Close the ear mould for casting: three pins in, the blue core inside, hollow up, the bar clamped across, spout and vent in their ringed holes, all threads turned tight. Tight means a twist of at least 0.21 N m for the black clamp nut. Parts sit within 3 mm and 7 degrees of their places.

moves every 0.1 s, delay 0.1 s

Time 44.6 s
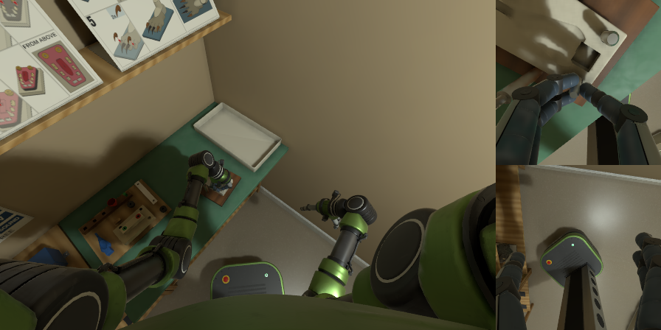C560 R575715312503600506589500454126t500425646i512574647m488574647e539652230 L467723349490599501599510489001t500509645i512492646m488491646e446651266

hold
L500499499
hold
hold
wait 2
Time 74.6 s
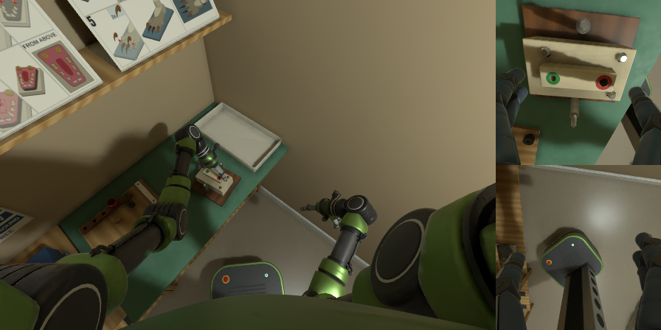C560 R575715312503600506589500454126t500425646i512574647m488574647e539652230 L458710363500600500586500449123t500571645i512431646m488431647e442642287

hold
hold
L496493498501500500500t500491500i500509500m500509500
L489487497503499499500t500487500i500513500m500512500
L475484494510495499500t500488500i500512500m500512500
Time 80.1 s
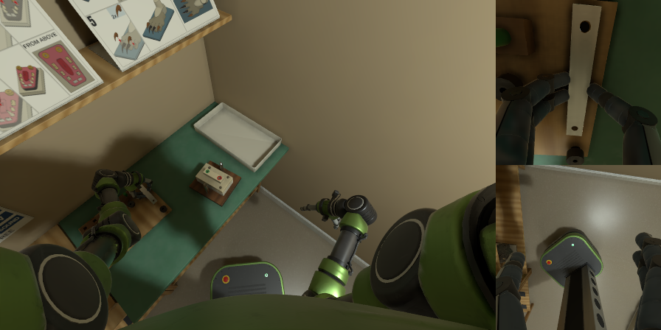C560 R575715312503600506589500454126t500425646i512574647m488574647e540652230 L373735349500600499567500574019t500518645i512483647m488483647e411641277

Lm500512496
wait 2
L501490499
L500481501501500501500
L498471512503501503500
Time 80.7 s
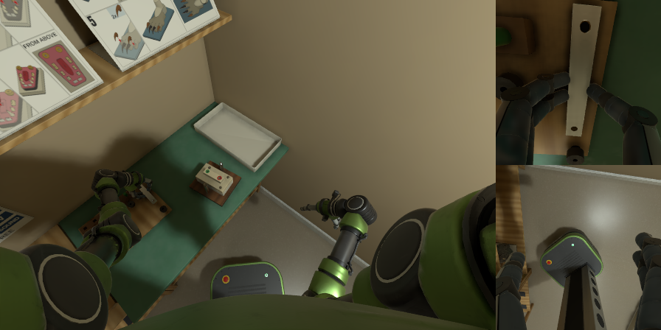C560 R575715312503600506589500454126t500425646i512574647m488574647e540652230 L373734349500600499567500574019t500518645i512483647m488482647e411641277

L499465524505504505500
L510461540507511507500
L525458551507518508500
L542459555507524507500
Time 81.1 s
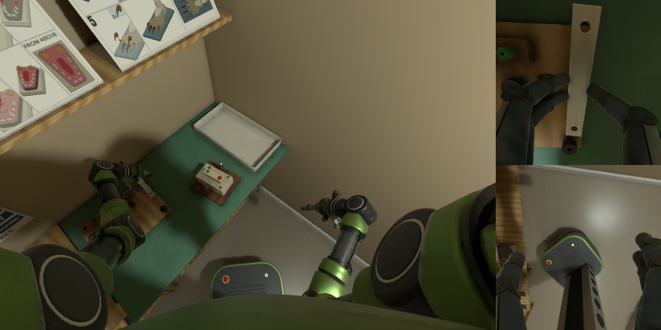C560 R575715312503600506589500454126t500425646i512574647m488574647e540652230 L373724357495600505571500570019t500518645i512483647m488482647e413642276

L554460553506528507500
L565463547505530505500
L571466541504531505500
L577470532503532504500
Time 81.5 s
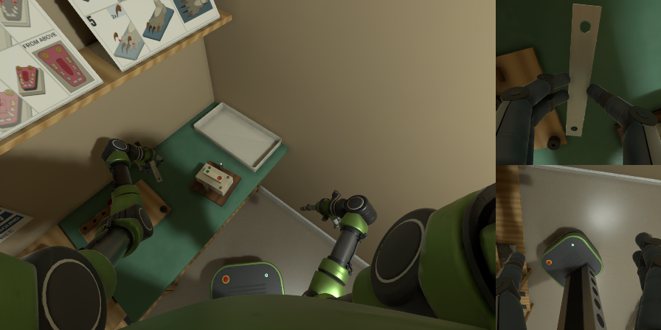C560 R575715312503600506589500454126t500425646i512574647m488574647e540652229 L389712374490599513589503546019t500518645i512483647m488483647e418641282

L581474524501533503500
L585478514499534502500
L587482505498534501500
L587486495496535501500
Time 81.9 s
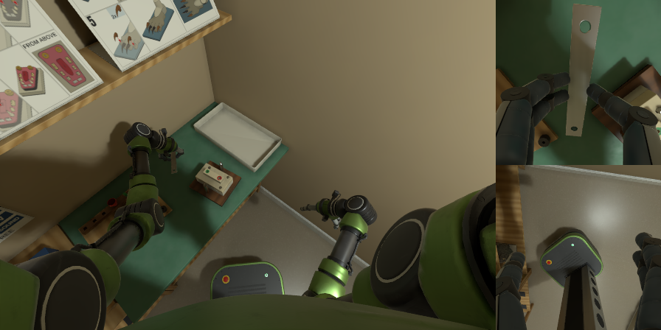C560 R575715312503600506589500454126t500425646i512574647m488574647e540652229 L414705382492598517599506513019t500518645i512483647m488483647e426640287

L586490486494535501500
L584494476492535500500
L579497469490534500500
L567502463489530500500
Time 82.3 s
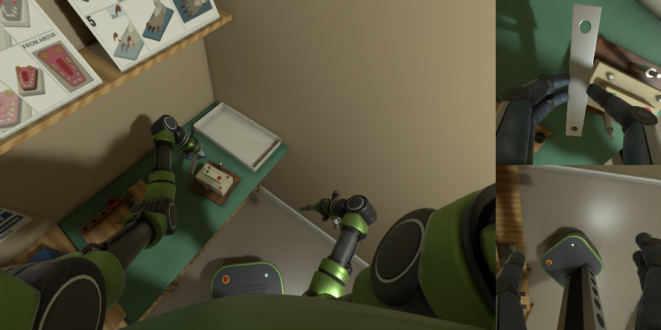C560 R575715312503600506589500454126t500425646i512574647m488574647e539652229 L441702377496599513597507475019t500518645i512483647m488483647e435640288

L551506461489525500500
L532510467490517499500
L517512475492510499500
L506510485495505499500
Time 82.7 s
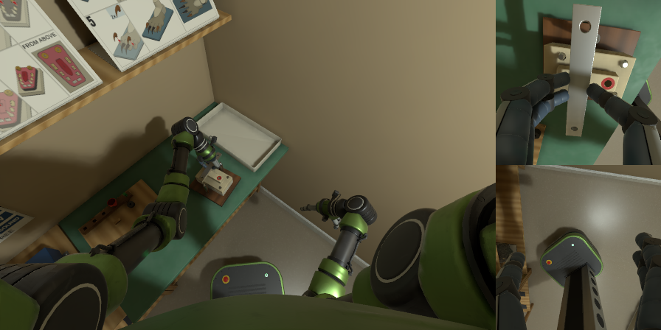C560 R574715312503600506589500454126t500425646i512574647m488574647e539652229 L456704367499600503587503451019t500518645i512483647m488483647e442642287

hold
hold
hold
hold
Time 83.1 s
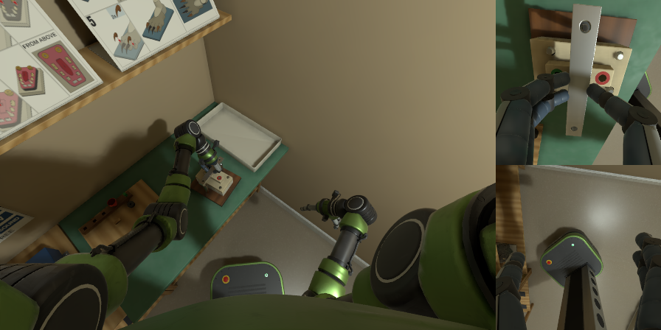C560 R575715312503600506589500454126t500425646i512574647m488574647e540652229 L458706364499600500585501448019t500518645i512483647m488483647e443642287

hold
L500499499
hold
L500500499
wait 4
L500500498
L500502498
L500504498t500487495m500513495
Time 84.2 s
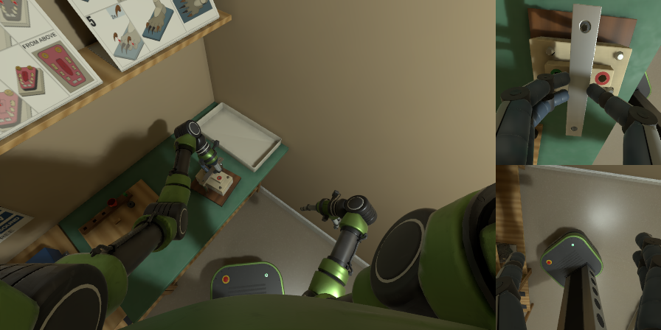C560 R575715312503600506589500454126t500425646i512574647m488574647e539652229 L458706364499600500586501448019t500518645i512483647m488483647e443642287

L500505499
L500506499
L500506499
L500506499
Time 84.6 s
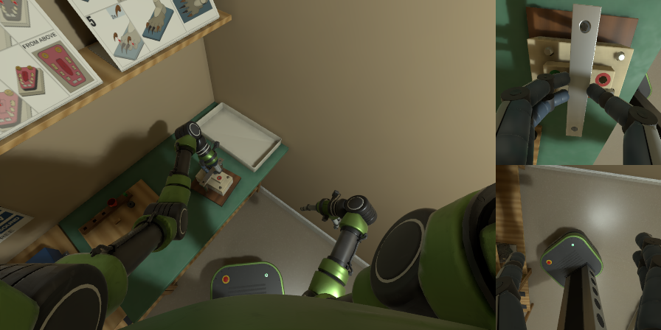C560 R575715312503600506589500454126t500425646i512574647m488574647e539652230 L458708364499600500586501448019t500518645i512483647m488483646e443642287

L500506499
L500506499
L500506499
L500506499
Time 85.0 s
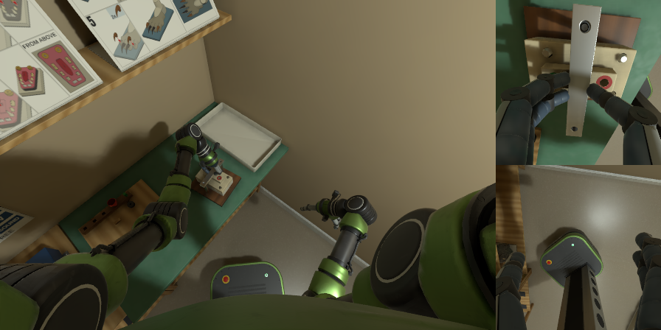C560 R575715312503600506589500454126t500425646i512574647m488574647e539652229 L458710364499600500586501448019t500518645i512483647m488483646e443642287

L500506499
L500506499
L499506499
hold
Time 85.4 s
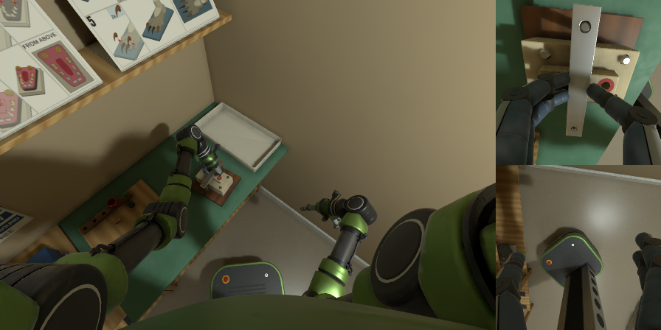C560 R575715312503600506589500454126t500425646i512574647m488574647e539652229 L458713364499600500585501448019t500518645i512483647m488483646e443641288

hold
hold
hold
L500500498t500493498i500507498m500506498
Lt500499500i500500501m500500501
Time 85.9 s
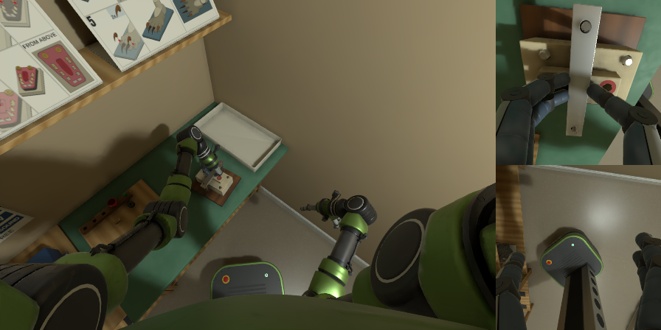C560 R575715312503600506589500454126t500425646i512574647m488574647e539652230 L457714364499600500586501448019t500518645i512483647m488483646e442641288

Lt500501500i500498500m500498500
Lt500502500i500497500m500497500
L500500499t500503499i500496499m500496499
Lt500508500i500491500m500492500
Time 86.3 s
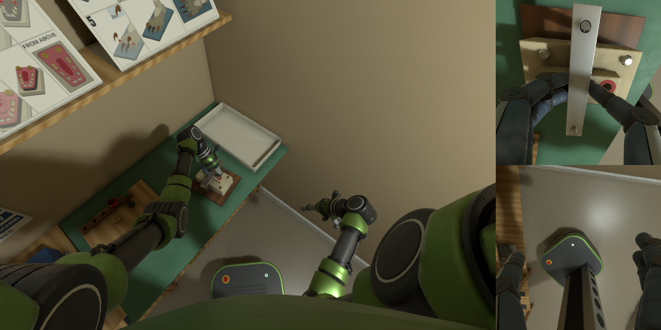C560 R575715312503600506589500454126t500425646i512574647m488574647e539652230 L457714364499600500585501448023t500521645i512481647m488480647e442641288

Lt500511500i500488500m500492500
Lt500508501i500489500
Lt500503501i500492500m500496500
Li500495500
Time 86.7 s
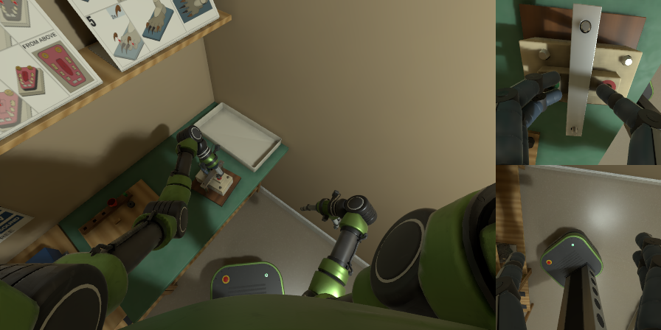C560 R575715312503600506589500454126t500425646i512574647m488574647e539652230 L457714364499600500586501448043t500531645i512469646m488473646e443641288

L500495499t500499500i500501500
L500488499i500503500
L495479499502499500500i500504500
L485472499504499500500
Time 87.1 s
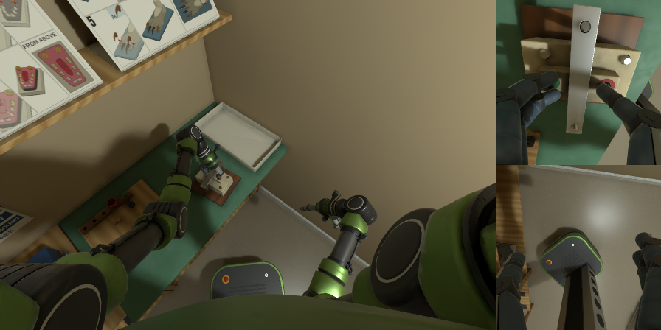C560 R575715312503600506589500454126t500425646i512574647m488574647e539652229 L458712364499600500586501448043t500530646i512469646m488471646e443641288

L470472498511497500500
L453477497521494501500
L441485494530489501500
L435492491536485502500
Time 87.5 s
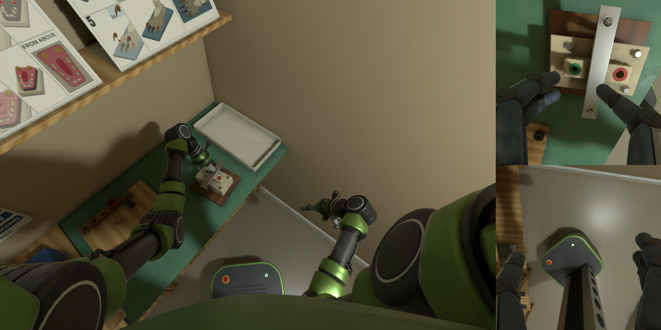C560 R574715312503600506589500454126t500425646i512574647m488574647e539652229 L448704364499599513587507452042t500530646i512471646m488471646e440645281

L431495488534481504500
L427498485528478505500
L423500483518476504500
L422503481510475503500
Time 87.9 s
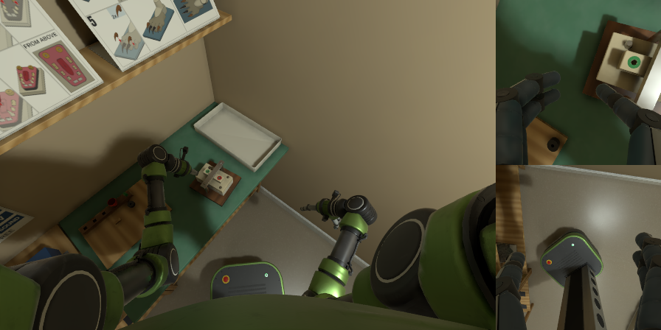C560 R575715312503600506589500454126t500425646i512574647m488574647e540652230 L427703362490589545594523476042t500530646i512471646m488471646e438653260

L422506479505474502500
L422508476502473502500
L423510471500473501500
L425512468499473501500
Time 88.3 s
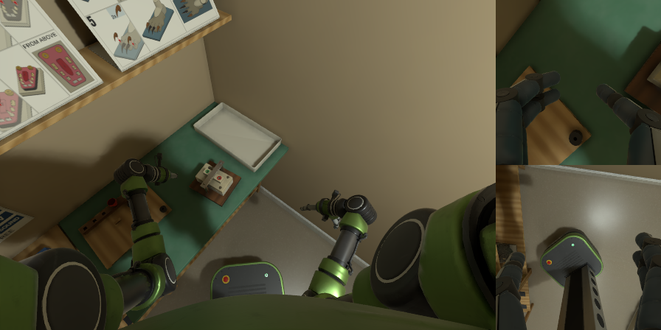C560 R575715312503600506589500454126t500425646i512574647m488574647e540652230 L402705356476586545597525503042t500530646i512471646m488471646e436654252

L427513466494474498500
L430516466486474494500
L434519466478477488500
L439523467472479484500
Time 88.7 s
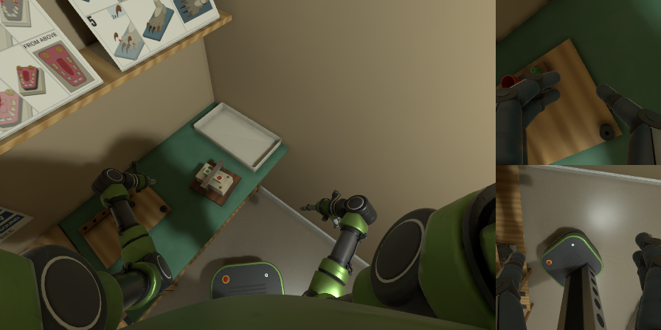C560 R575715312503600506589500454126t500425646i512574647m488574647e540652230 L379709346468590531593523528042t500530646i512471646m488471646e433654253

L447526469472484483500
L458530472477489485500
L471530478484493490500
L484527484491496494500
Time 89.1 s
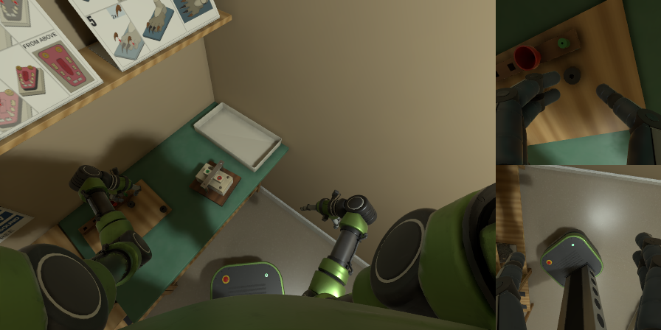C560 R575715312503600506589500454126t500425646i512574647m488574647e540652230 L364718336482598500591517538042t500530646i512471646m488471646e418648265

L493519492
L499511496
hold
hold
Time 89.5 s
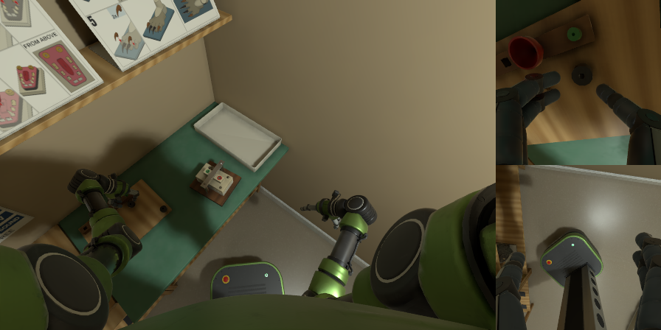C560 R575715312503600506589500454126t500425646i512574647m488574647e540652230 L361725333486599494590515540042t500530646i512471646m488471646e411644270

hold
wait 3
L501498499
hold
hold
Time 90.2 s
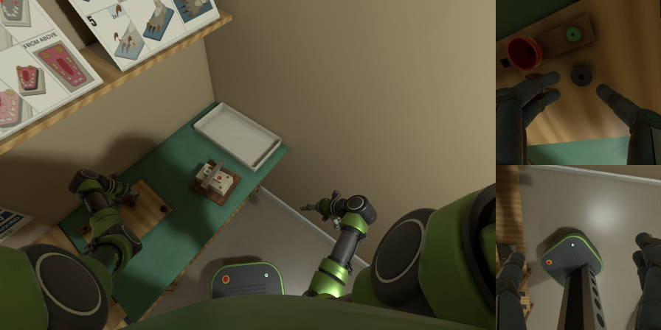C560 R575715312503600506589500454126t500425646i512574647m488574647e540652230 L361725333486599494590516540042t500530646i512471646m488471646e411644270

hold
L501504500t500499500
L501510500t500496499i500503500m500503500
L501518500500501500500t500499500i500500501m500500501
L501522501i500501500m500501500
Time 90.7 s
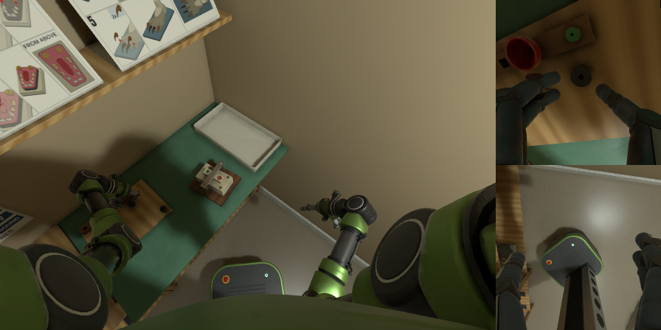C560 R575715312503600506589500454126t500425646i512574647m488574647e540652230 L361726333486599494591516540040t500529645i512471646m488471646e411644271

L501522500
L501518500
L501511499500500500500
hold
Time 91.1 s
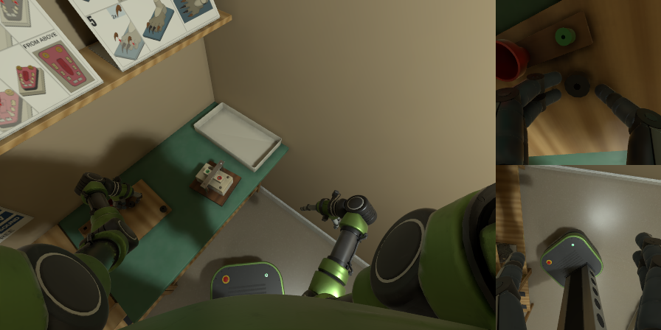C560 R575715312503600506589500454126t500425646i512574647m488574647e540652230 L361733334486599494591516539039t500529646i512472647m488472647e409642273

hold
hold
hold
Lt500495500i500505500m500505500
hold
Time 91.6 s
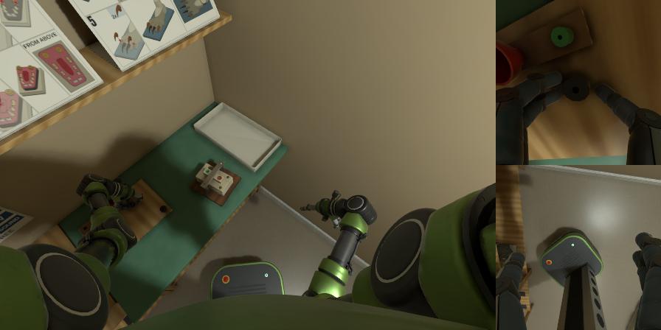C560 R575715312503600506589500454126t500425646i512574647m488574647e540652230 L361734333486599494591515539039t500529646i512472646m488472647e408641274

Lt500495500i500505500m500505500
Lt500495500i500505500m500505500
Lt500495500i500505500m500505500
Lt500495500i500505500m500505500
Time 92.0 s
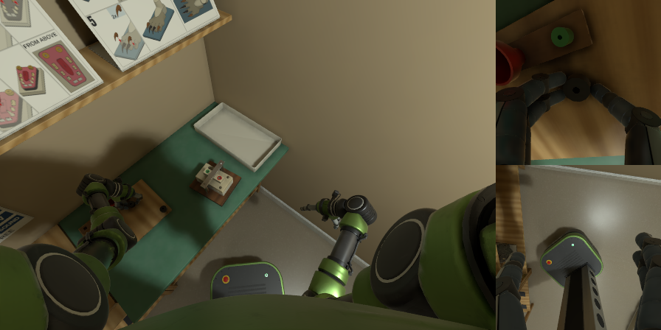C560 R575715312503600506589500454126t500425646i512574647m488574647e540652230 L361734333486599494591515539028t500523646i512478647m488478647e408641274

Lt500498500i500501500m500501500
Lt500495498i500503499m500503499
Lt500492497i500506498m500505498
Lt500491496i500507497m500507497
Lt500491497i500508498m500508498
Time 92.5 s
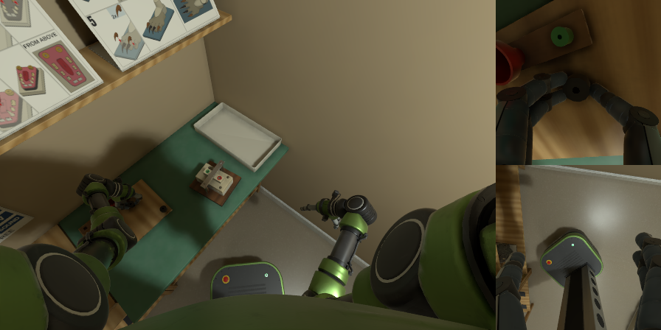C560 R575715312503600506589500454126t500425646i512574647m488574647e540652230 L361734333486599494591515539024t500521645i512479647m488480647e408641274

Li500508498m500507498
hold
hold
L501491499
L502481500
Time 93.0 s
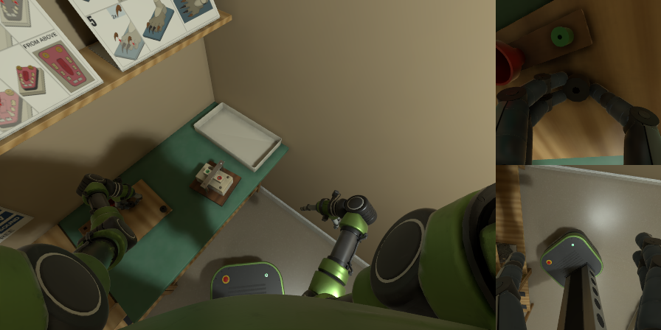C560 R575715312503600506589500454126t500425646i512574647m488574647e540652230 L361734333486599494591515539023t500520645i512479647m488480646e408641274

L507467502502499502500
L516456505506499505500
L531452511515497511500
L547452515524495515500
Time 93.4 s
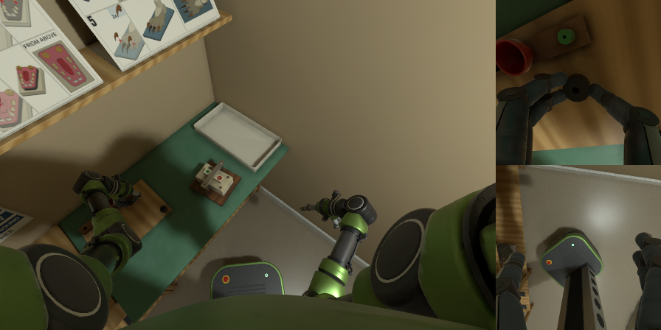C560 R575715312503600506589500454126t500425646i512574647m488574647e540652230 L362727334484599496590516540023t500520645i512479647m488480646e413645270

L561457520531492516500
L571461523536491514500
L576467526533490507500
L579471529527490499500
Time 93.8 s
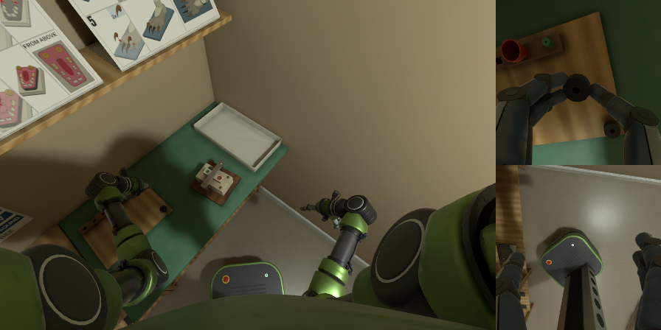C560 R575715312503600506589500454126t500425646i512574647m488574647e540652230 L377713341469593521585517550023t500520645i512479647m488480646e432654252

L579475531521490492500
L580480533516491487500
L581483534513492484500
L582485534511493483500
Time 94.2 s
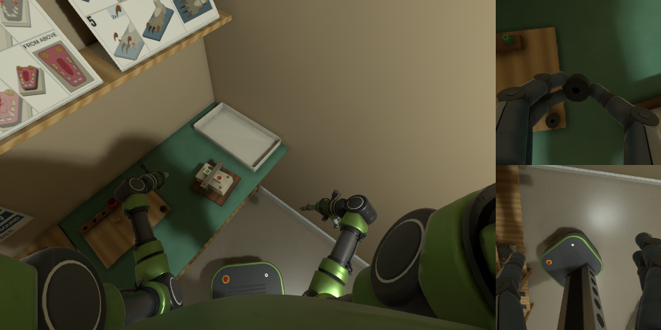C560 R575715312503600506589500454126t500425646i512574647m488574647e540652230 L401705351468586540579501562023t500520645i512479647m488480646e442655240

L583487534509493482500
L583489534504492481500
L581491535492492482500
L577493536478491483500
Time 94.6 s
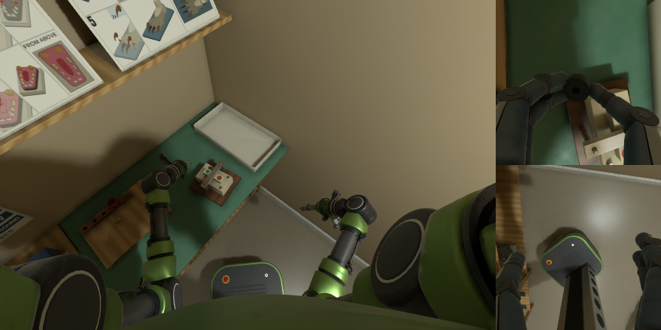C560 R575715312503600506589500454126t500425646i512574647m488574647e540652230 L427701362480587545572481567023t500520645i512479647m488480646e442655240

L573495536466491488500
L568498534459491492500
L563501530461493497500
L558505526468495500500
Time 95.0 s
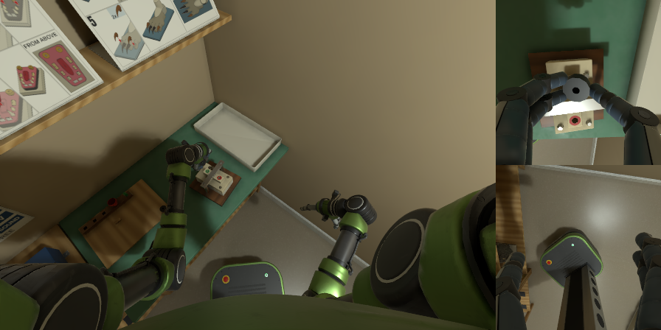C560 R575715312503600506589500454126t500425646i512574647m488574647e540652230 L450700372491598518563492577023t500520645i512479647m488480646e443652263

L544509518479497501500
L529514510
L514512503
L505508500
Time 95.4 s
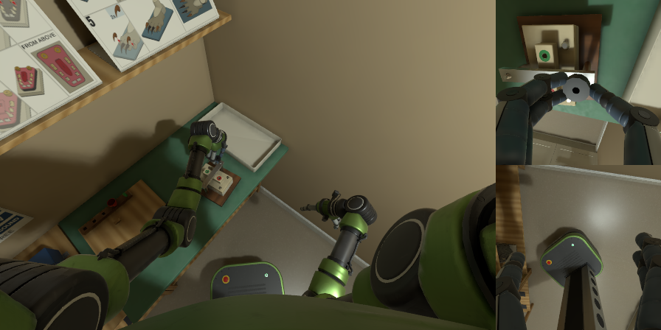C560 R574715311503600506589500454126t500425646i512574647m488574647e539652229 L465703378490599488559515579023t500520645i512479647m488480646e448643284

hold
hold
hold
hold
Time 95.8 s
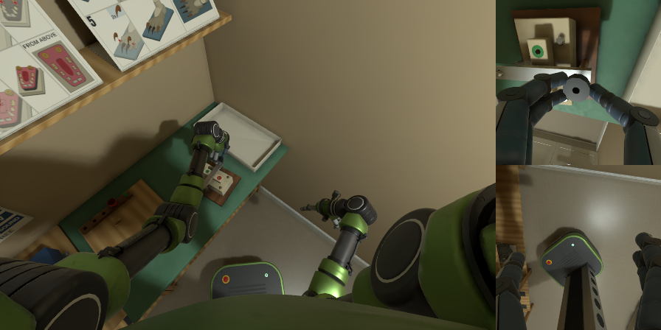C560 R575715312503600506589500454126t500425646i512574647m488574647e539652230 L467705379490599487559516579023t500520645i512479647m488480646e449642286

hold
hold
hold
L498500498
hold
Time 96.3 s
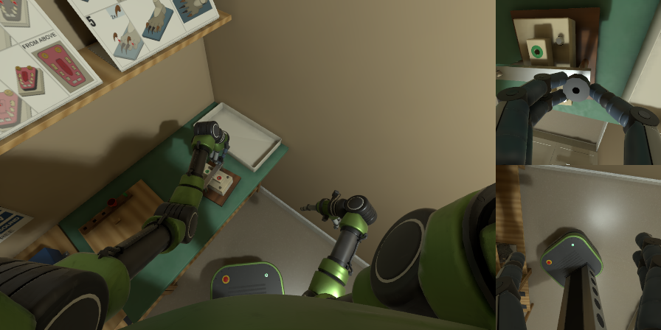C560 R575715312503600506589500454126t500425646i512574647m488574647e539652230 L467705379490599488559516579023t500520645i512479647m488480646e449642286

hold
hold
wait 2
L501501498501500501500
L501502498
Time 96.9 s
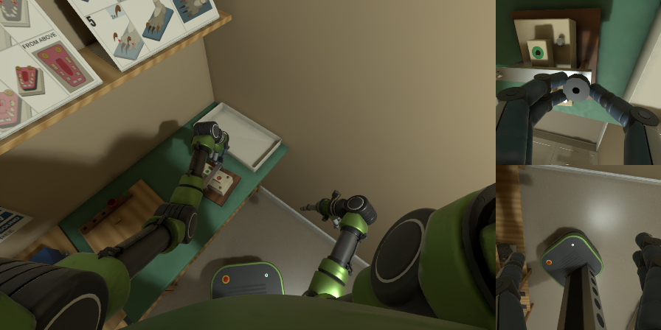C560 R575715312503600506589500454126t500425646i512574647m488574647e539652230 L466706378490599488559516579023t500520645i512479647m488480646e449642286

L501504498
L500504499
L500505499
L500505499
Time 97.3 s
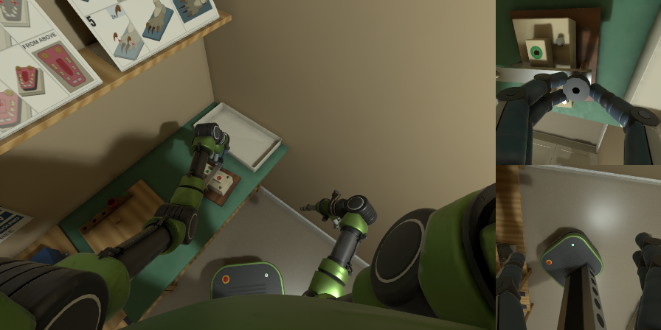C560 R575715312503600506589500454126t500425646i512574647m488574647e539652230 L466707378489599488559516579023t500520645i512479647m488480646e449642285

L500505499
L500505499
L500505499
hold
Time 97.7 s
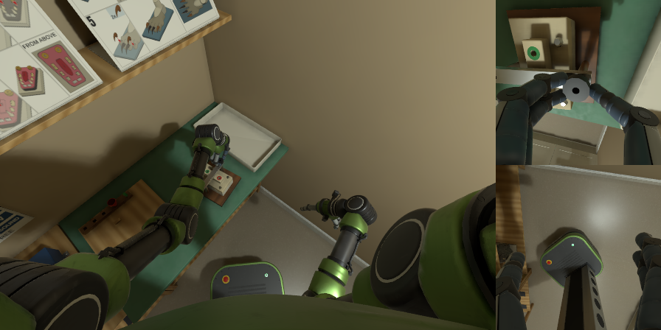C560 R575715312503600506589500454126t500425646i512574647m488574647e539652230 L467709378489599488559516579023t500520645i512479647m488480646e449642286

L500499499
hold
Lt500493498i500509497m500508498
hold
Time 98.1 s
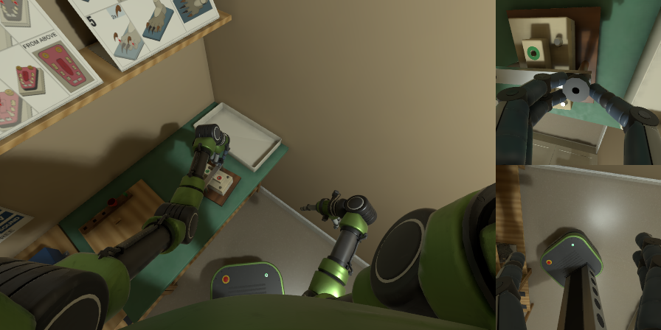C560 R575715312503600506589500454126t500425646i512574647m488574647e539652230 L467709379489599488559516579023t500520645i512479647m488480646e449642286

hold
hold
L500500498500523500500t500491498
L500500497499546499500t500490497i500510497m500509497
L500500496499566499500
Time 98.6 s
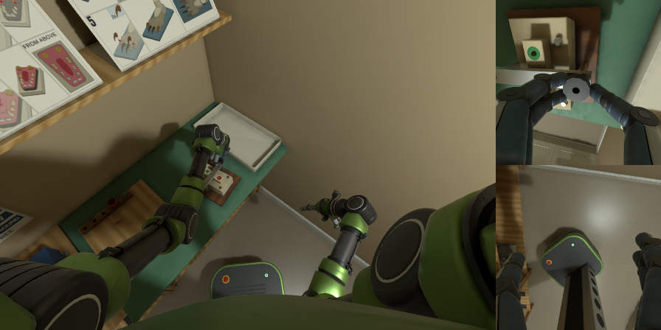C560 R575715312503600506589500454126t500425646i512574647m488574647e539652230 L467708378489599489561516577023t500521645i512479647m488481647e449642286

L500501496499575499500
L500500496499578499500
L500500496499579499500
L499500496499578499500
